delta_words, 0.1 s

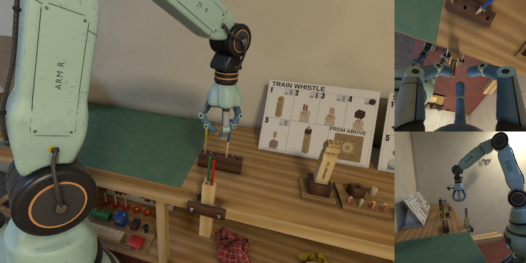R 80 313 591, 0 100 0, 89 0 -45, 29, tips 0 -22 132, 19 11 132, -19 11 133. Camera 525, 2 46 89, 100 -4 0

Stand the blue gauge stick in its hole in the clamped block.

R right 16 up 12 away 42 ccw 4 close 1t500500500i500500499m500500499
